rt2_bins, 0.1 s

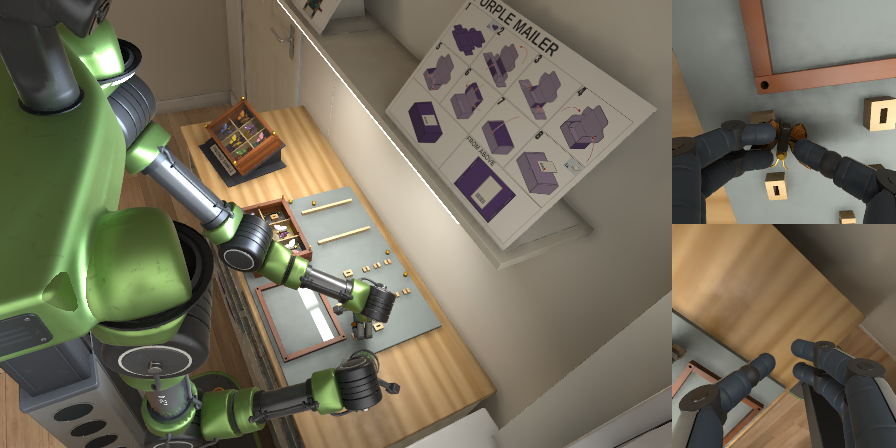R 413 -258 965, 1 0 -100, -70 -71 -1, 14, tips 0 -16 146, 12 15 147, -12 15 147. L 547 -56 832, -1 -4 -100, 23 97 -4, 14, tips 0 16 129, 12 -15 130, -12 -15 131. Base. Camera 108 -543 1982, 36 56 -75, 90 -42 11

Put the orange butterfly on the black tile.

0 128 128 128 128 128 128 227 128 128 128 128 128 128 128 128 128 128 128 132 128 128 128 225 128 128 128 128 128 128 128 128 128 128 128 128
